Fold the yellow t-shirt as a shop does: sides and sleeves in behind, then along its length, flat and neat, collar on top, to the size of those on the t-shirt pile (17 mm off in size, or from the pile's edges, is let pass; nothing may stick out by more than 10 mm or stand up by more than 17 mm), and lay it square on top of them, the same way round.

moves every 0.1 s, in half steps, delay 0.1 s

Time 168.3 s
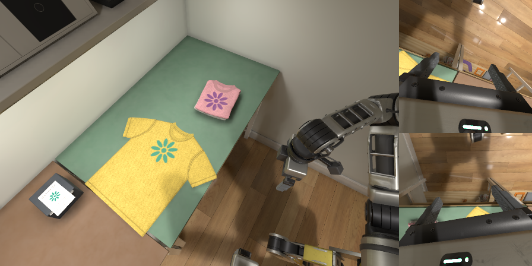C560 R564656305500600500465500406110e628617334 L518651234500600500465500406110e537610166

hold
R500496500 L500494500
R500482500e500482500 L500482500e500482500
R500464500e500464500 L500466500e500464500
R500452500e500454500 L500454500e500454500
R500448500e499454497 L500446500e501454503
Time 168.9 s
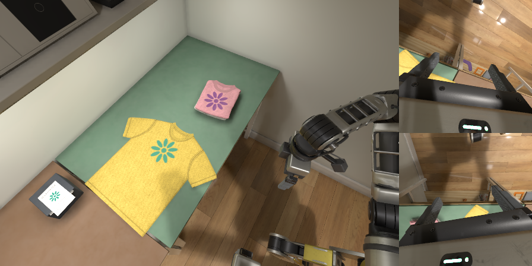C560 R564649305500600500465500406110e628611334 L518644234500600500465500406110e537603166

R500452500e499456497 L500450500e501456503
R500458500e500460500 L500458500e500460500
R500462500e500460500 L500462500e500460500
R500464500e500462500 L500464500e498460499
R500474500e501466503 L500474500e497464497
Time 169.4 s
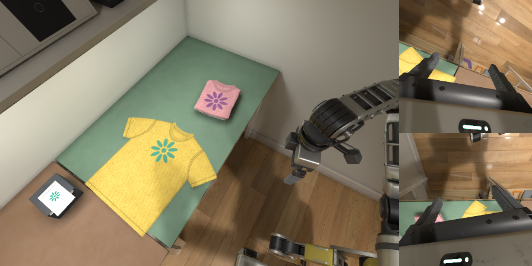C560 R564637305500600500465500406110e628599334 L518632234500600500465500406110e537592166

hold
hold
hold
hold
hold
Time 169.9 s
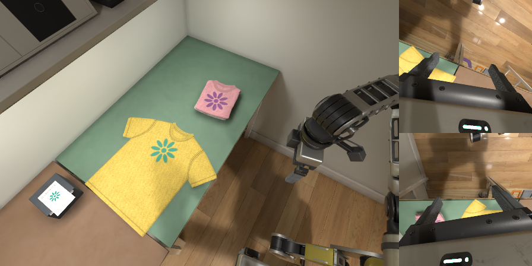C560 R564636305500600500465500406110e628597334 L518631234500600500465500406110e537590166

B500500499
B502500492
B506500479
B510500466
B514499454
R502500501 L501500503 B517499444
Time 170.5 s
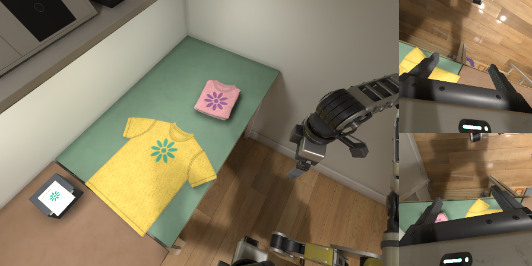C560 R568636310500600500458500409110e635597335 L517631243500600500458500409110e529590176

B519499436
B520499430
B521499426
R502500501 B522498423
B522498424
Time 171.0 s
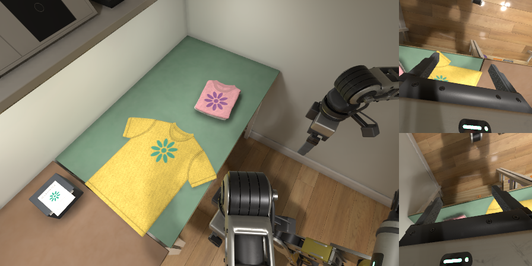C560 R584636326500600500437500423110e657597333 L518631275500600500437500423110e512590208

B521498427
L500500500 B520499433
B518499440
B515500449
B511500460
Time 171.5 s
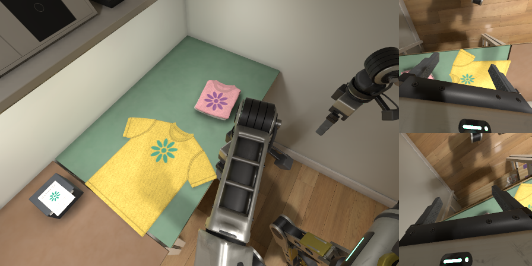C560 R604636338500600500419500441110e675597326 L527631305500600500419500441110e505590240

R498498499 B507500472
L499500497 B504499486
R498500499 L499500497 B505500499
B512500512
B525501524
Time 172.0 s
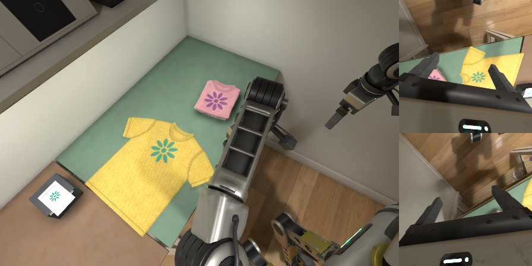C560 R609636341500600500416500446110e676597327 L530631313500600500415500447110e503590247

R497502503 L497502503 B539501536
L495502502 B550502546
B558503553
R497500501 B562503557
B563503559
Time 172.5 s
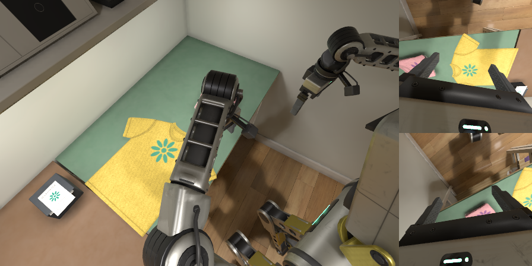C560 R577636360500600500425500434110e642597360 L503631319500600500425500434110e485590250

R498500499 B561503557
B556503552
B547502545
B537502535
B525501523
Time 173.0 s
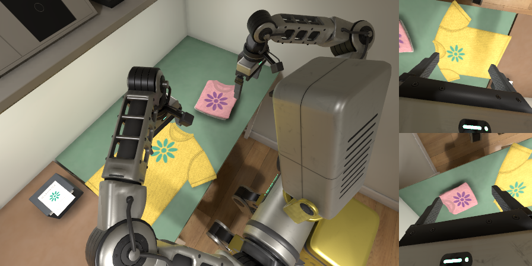C560 R537636375500600500438500421110e607597384 L472631322500600500438500421110e470590251

R504498500 B511500511
L504498502
hold
hold
hold
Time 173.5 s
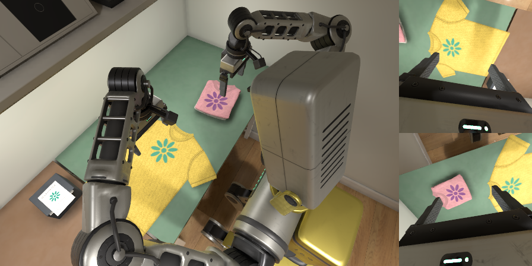C560 R528636378500600500442500419110e597597389 L465631322500600500442500419110e466590251

hold
hold
R495508498500508500497 L496508494500492500497
R488516492500516500493 L491518487500484500493
R483522490500520500500 L487524481500480500500
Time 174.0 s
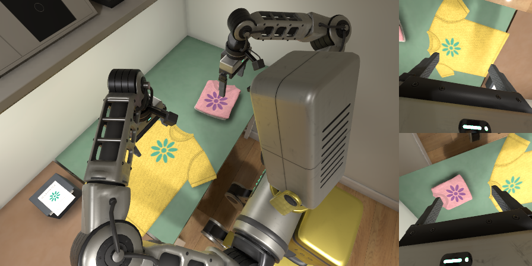C560 R527637377500600500437500422103e596597389 L464633321500600500447500415103e465590250

R481524489500522500495 L488528479500478500495
R481528489500526500500 L486530478500476500500
R480530486500528500495e479506508 L485532475500474500495
R476532485500530500500 L484534473500470500500
R475532487500530500494 L482536472500468500494
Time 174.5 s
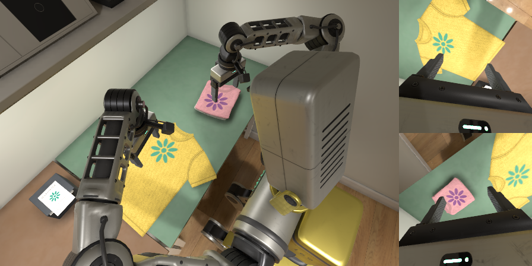C560 R521645374500600500420500440093e591597390 L460641314500600500468500405093e462592242

R474534486500532500500 L480538471500468500500
R473536483499534502494 L481540469500468500494e496508470
R473538483499536502500 L479540469500466500500e496506470
R473538483500536500494 L479540469500464500494
R471538482500536500500 L479542469500464500500
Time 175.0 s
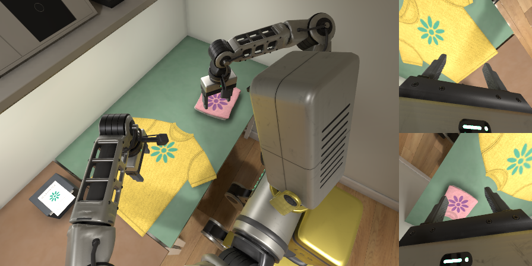C560 R514655370500600500405500468075e583595389 L455652306500600500499500400075e460595234

R471540482500538500494 L480544467500464500494
R472540485500538500500 L480542467500464500500
R474536486500534500500e465508499 L479540469500466500500
R483522490499522502500e480512504 L487526481500478500500
Re494508504
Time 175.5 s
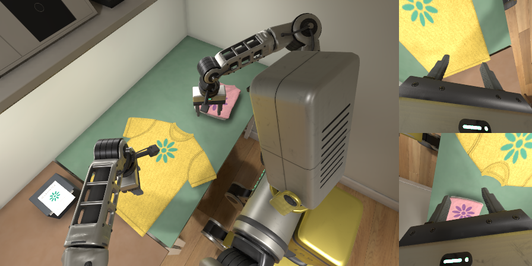C560 R507664365500600500400500498069e574596389 L450663298500600500529500404069e458599227

hold
hold
R488516492500514500494 L491518487500486500494
R477532487500530500488 L484534473500470500488e489526475
R470540484500536500500 L480542467500466500500e487532470
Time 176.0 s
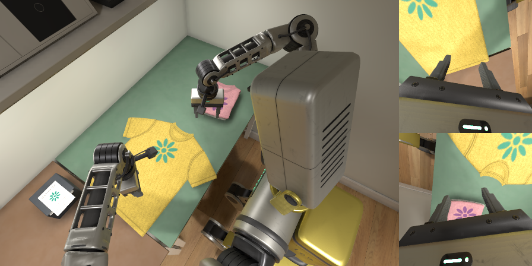C560 R504668364500600500400500509057e571596388 L448666296500600500539500408057e457601225

R473538483500536500495 L479542469500466500495e488534473
R474536484500534500500 L480540471500468500500e488536473
R474534484500532500495e464508492 L482538472500468500495e490538473
R475532487500530500500e468510494 L484534473500470500500
R479530488500528500496e468508492 L485532475500472500496
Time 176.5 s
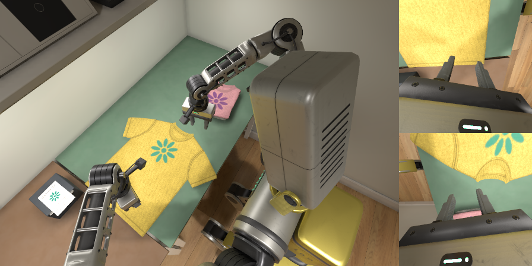C560 R497677360500600500408500540047e560597385 L443677288500600500565500424047e455610217

R479526488500526500500e471506491 L486530478500474500500e496526480
R481526489500524500497e475514497 L486528478500476500497e494534480
R484522491500522500500e479514497 L488526479500480500500
R486518492499518502500 L490520484500484500500
R492510494501510503500 L495512491500490500500
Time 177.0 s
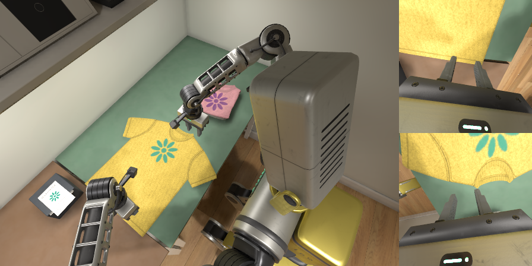C560 R493684357500600500419500559040e553600384 L439684282500600500579500439040e454617213

L497504497
R500500500500500500500
hold
R500502500 L500502500
R501514498 L500514500
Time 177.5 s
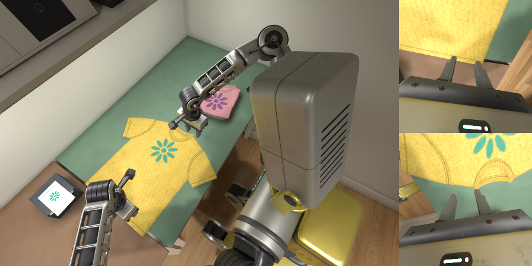C560 R492684357500600500420500560040e553600383 L439684282500600500580500440040e454617212

R499530497 L499528502
R497542497e483526508 L499542502
R498548495e483538514 L497548501e489530504
R498550495 L499552502500498500500
R498550495 L497550501
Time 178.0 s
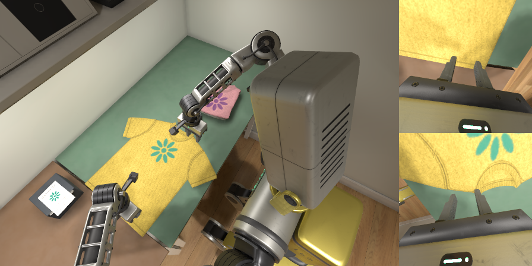C560 R492694356500600500420500560040e550605385 L439694282500600500580500440040e452621213

R498544495 L497544501
R499536497e487528505 L498536499
R499524497500498500500e495530511 L500524500
R500514500e498522508 L502514501
R500510500500500500500e498510504 L499508502
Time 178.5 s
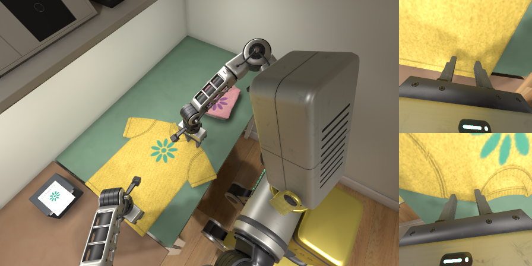C560 R491704355500600500419500559040e546613387 L438704282500600500581500441040e451625215

R500508500 L500508500
R500508500 L500510500
R500508500 L501510498
R500506500
L500500500
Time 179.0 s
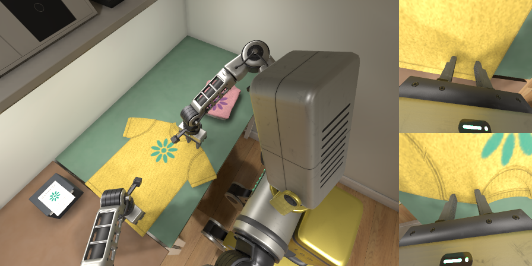C560 R491706355500600500419500559040e545615387 L438706282500600500581500441040e450626216

hold
hold
L500502500
R500502500
L500504500
R500504500
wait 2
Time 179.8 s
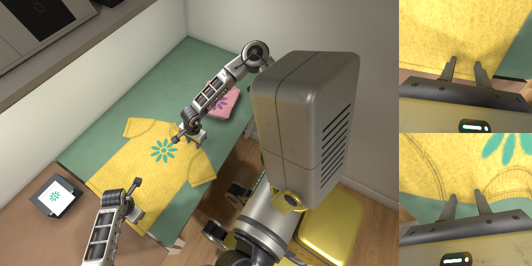C560 R491706355500600500419500559040e545615387 L438706282500600500581500441040e450626216

R500502500500500500493 L500504500500500500493
hold
hold
hold
R500502500500500500495 L500502500500500500495
hold
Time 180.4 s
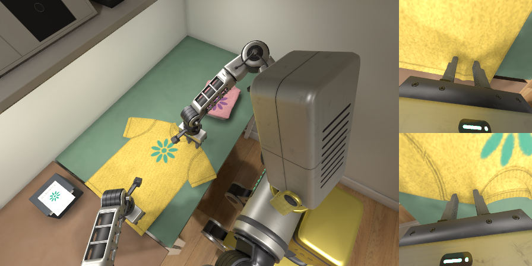C560 R491706355500600500419500559034e545615387 L438706282500600500581500441034e450626216

R500502500500500500494 L500502500500500500494
hold
R500502500500500500495 L500502500500500500495
hold
R500502500500500500494 L500504500500500500494
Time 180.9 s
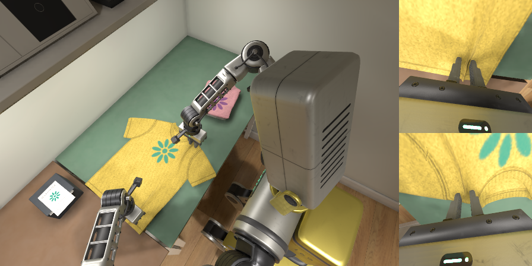C560 R491706355499600500419500559019e545615387 L438706282500600500581500441019e450626216

hold
hold
R500502500501500498496 L498502499500500500496
hold
hold
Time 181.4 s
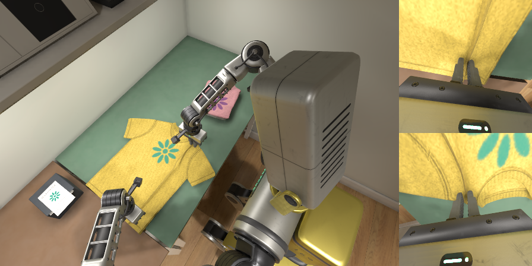C560 R491706355500600500420500559010e545615387 L438706282500600500581500441010e450626216

hold
R500502500500500500496 L500504500500500500497
hold
R502502501500500500504
hold
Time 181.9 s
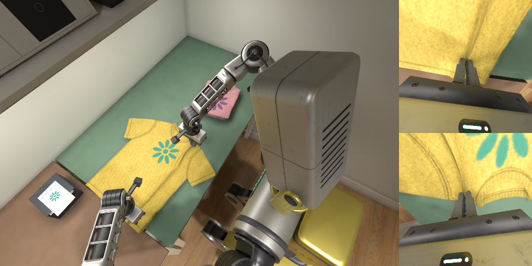C560 R491706355500600500420500559004e545615387 L438706282500600500581500441005e450626216

R500504500498500499495
hold
R500502500500500500500
hold
hold
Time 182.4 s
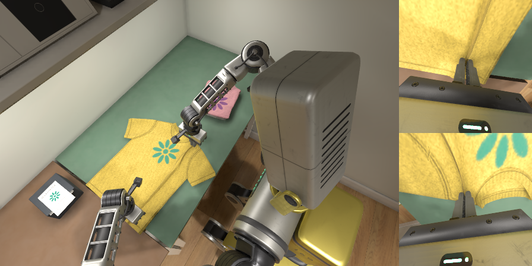C560 R491706355500600500420500559002e545615387 L438706282500600500581500441005e450626216

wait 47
R498496504 L497496501
R496488505 L495488502
R496480505 L494480504500500500495
R496476505 L495476502
R493474506 L494474504
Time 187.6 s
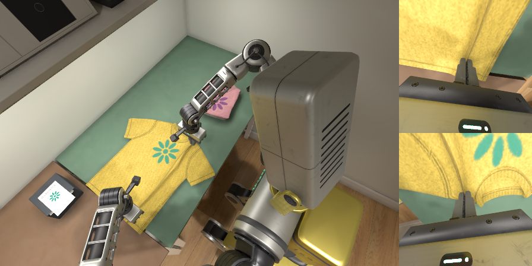C560 R491702356500600500420500559002e546613387 L437702283500600500581500441003e451625216

R493474506 L491474505
R493474506 L491474505
R493476506 L494476504
R496480505 L495480502
R497484503 L495484502
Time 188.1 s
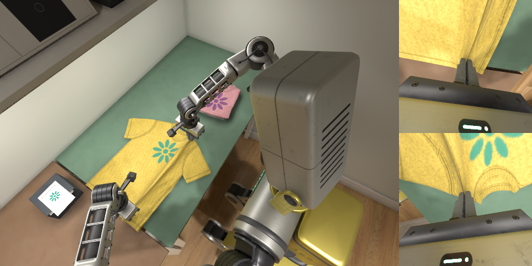C560 R489696357500600500419500559002e547611387 L436696284500600500581500441003e451623216

R497490503 L497490503
hold
hold
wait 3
R503502499
hold
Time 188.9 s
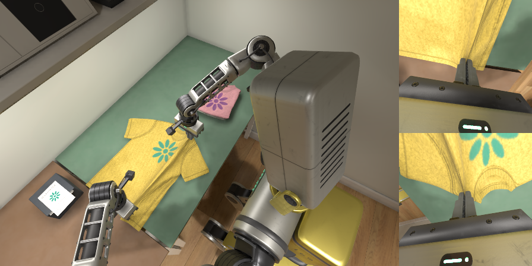C560 R489695357500600500420500559002e548611387 L435695284500600500581500441003e451623216

hold
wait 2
R503504503 L504504502
R508508506 L508508506
R514512508 L511512509
R515512511 L513512510
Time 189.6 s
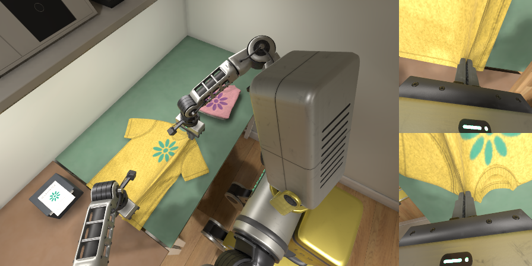C560 R490696359500600500419500559002e549611388 L436696285500600500581500441003e451623217

R515514511 L515514511
R515516511 L516516514
R516516514 L516516514
R517516512 L516514514e497496516
R517514512 L515514511
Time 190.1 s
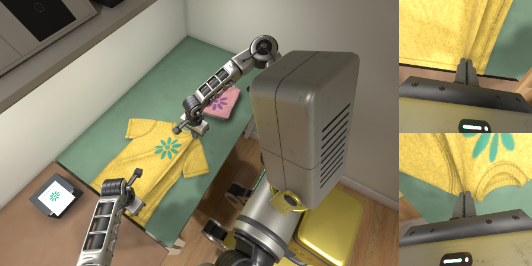C560 R494700362500600500419500559002e552613391 L441700289500600500581500441003e450623221

R514512513 L513514510
R513510510e512516512 L511512509
R510510507e511520514 L511510509
R508510506 L508510506
R507510503 L505510502
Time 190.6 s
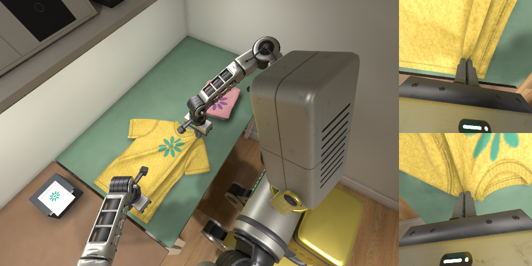C560 R497703364500600500419500559002e555616393 L444703291500600500581500441003e449624223

R505512502 L506510501
R505510502500500500513 L506510501500500500513
hold
R502500501500500500517 L500500500500500500523
R500498500 L500496500
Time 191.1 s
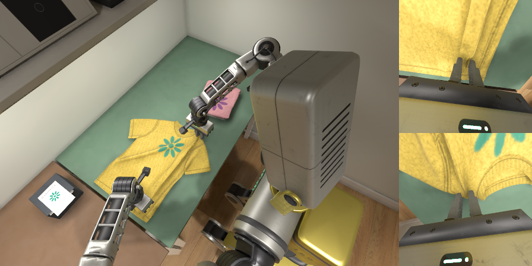C560 R499705365500600500420500559030e556617394 L445705291500600500581500441030e449624224

R500494500 L499494502
R498486499 L500486500
R498476499 L500474500
R500464500 L500464500
R500456500 L500458500
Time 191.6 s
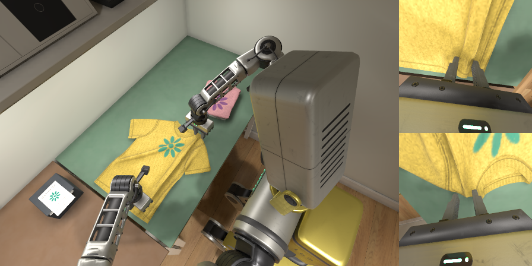C560 R498700365500600500420500559030e558615394 L445700291500600500581500441030e449622223

R500458500 L500460500
R500466500 L500466500
R500480500 L500480500
hold
R500500500
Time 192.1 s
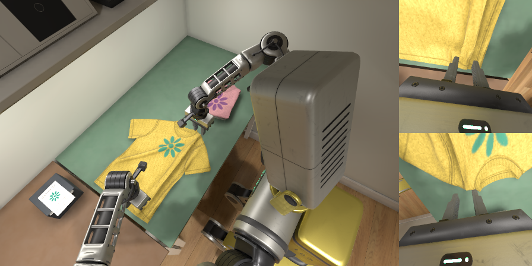C560 R498693364500600500419500559030e560612394 L445693291500600500581500441030e450620221

hold
R501502498500500500494 L501502498500500500494
R502508490 L503508493
R503516479500500500487 L505514485500500500486
R504522473 L507522479
R505524469500500500493 L508526473500500500493
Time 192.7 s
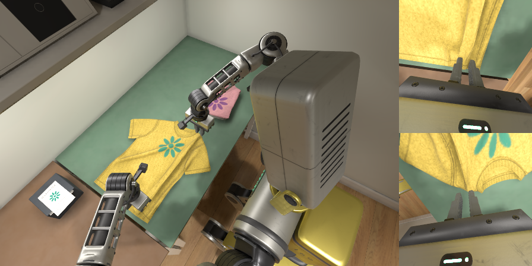C560 R499695362500600500420500559015e558613393 L445695289500600500581500441015e450621219

R507526466 L511526472
R507526466500500500494e477498487 L508524473500500500495
R504522471e479500488 L508522477e506504483
R502518477 L507520481
R502516486 L505514489
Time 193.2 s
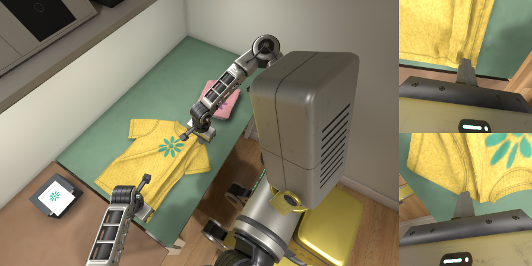C560 R500701353500600500419500559000e552614391 L448701282500600500581500441000e452624213

R502512495 L502512496
R503512499 L500512500
R502514501 L500514500
R500514500 L501514498
R498510499 L501512498e498512499
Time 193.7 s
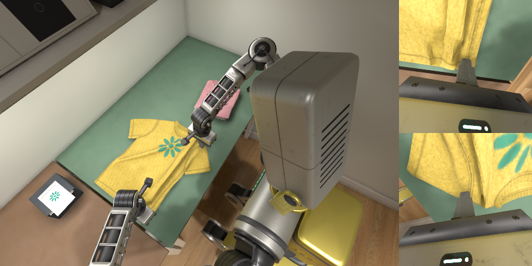C560 R501705352500600500419500559000e551615391 L448705281500600500581500441000e451625214

R501506498 L503506497e499516497
R504502495 L510502493e502514492
R507502494 L513502491e503508488
R510502493 L516502490
R510502492 L517502488
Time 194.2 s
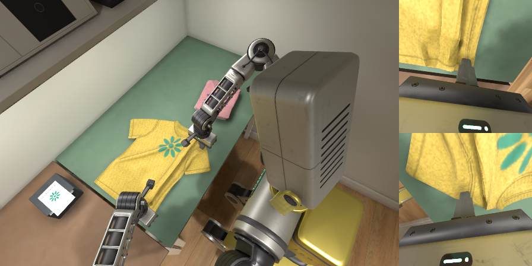C560 R501706351499600500419499559000e551615391 L450706280500600500581501441000e452628211

R510502492 L517502486
R510502492 L517502486
R510502493 L517502488
R510502493 L514502489
R509500495501500498510 L510500492498500499510
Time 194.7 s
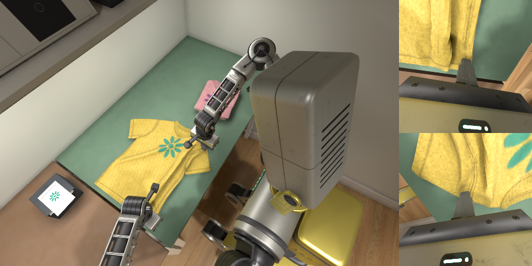C560 R504706349499600500419499559000e551615391 L454706277500600501581501441000e453629208

R505492498499500497506 L507492494498500499506
R503484499498500499506 L501484498
R499480502 L497478501500500500506
R497480501500498500503 L497480503500502500507
R495484506500484500500 L493484506500516500500
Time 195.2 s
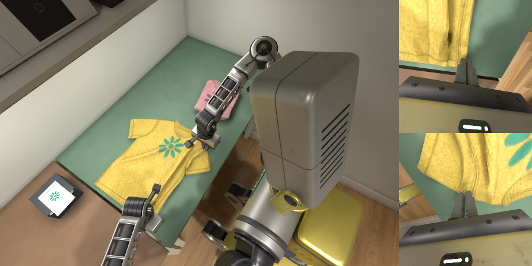C560 R505703349500600500419500559006e552614391 L455703276500600500581500441006e454628207

R493486510500470500505 L488488508500530500504
R492488512500462500500 L486488507500536500500
R492490512500462500503e503496499 L486490507500536500504
R492492514500462500500 L488490508500536500500
R492490514502462501504 L488490508500536500504
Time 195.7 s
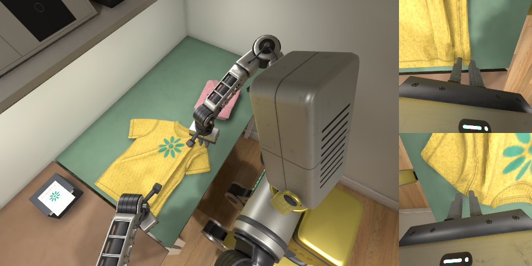C560 R503699352500600500406500533016e554613392 L452699278500600500561500421016e453627208

R492490512500462500500 L486490507500536500500
R492490512500462500504 L487490505500536500504e499490506
R492490512500462500500 L489490506500538500500
R492490512500462500503 L488490508500538500503
R492490514500462500500 L488490508500536500500
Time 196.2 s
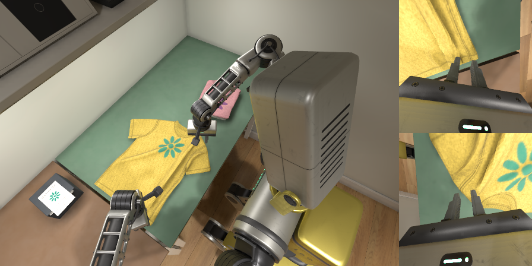C560 R501697355500600500400500498027e556614393 L449697280500600500530500405027e453625210

R492490514500462500504 L486490507500536500504
R492490512500462500500 L486490507500536500500
R492490512500462500504 L488490508500536500504
R492490512500462500500 L488488508500536500500
R492490512500462500503e501494498 L489490506500538500503
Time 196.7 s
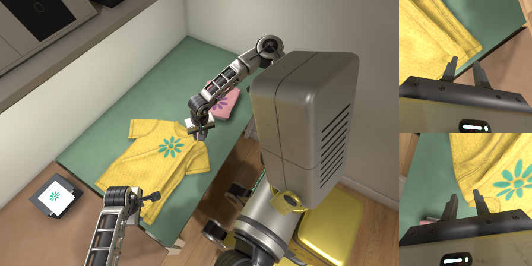C560 R498694358500600500407500463035e557616394 L445694282500600500497500400035e452625211

R494490513500462500500e503496499 L487490505500538500500
R492488514502462501504 L486490507500536500504
R492490514502462501500 L488490508500536500500
R492492512500466500500 L489490506500534500500e498490508
R497494507500478500500 L492494503500520500500
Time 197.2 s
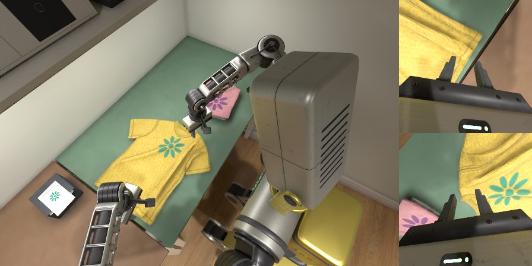C560 R496691362500600500426500433042e558615394 L442691283500600500463500407042e452624213

hold
L500500500500502500500
hold
hold
R500510500497502501500 L500510500503502499500
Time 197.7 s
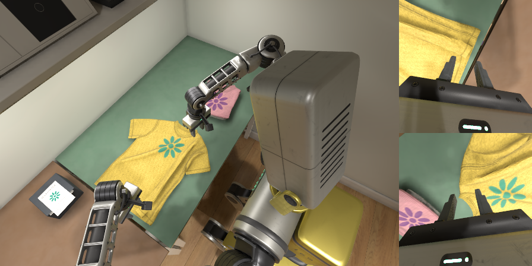C560 R496691363500600500430500429042e558615394 L441690284500600500457500410042e452623213

R501522503497504503497 L501522498505506498500
R502530505497504503500 L502530496506508496500
R502534505496504505500 L502534496509510495500
R502536505496506505500 L500536496509510495500
R503536503496506505497 L502534496508510497500
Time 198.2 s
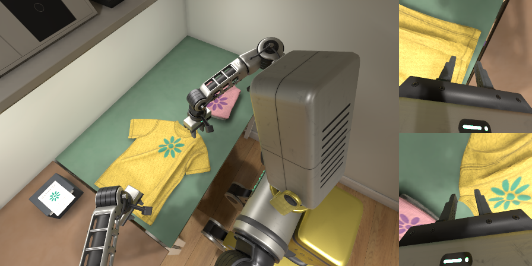C560 R496697364497600497428495431039e560620396 L441697283503600506451507413042e452628210

R501532503496506505500 L501530498506510496500
R501526503 L501524498506508496500
R501518503499502502500 L501518498
R500512500 L500512500
R500508500 L500510500
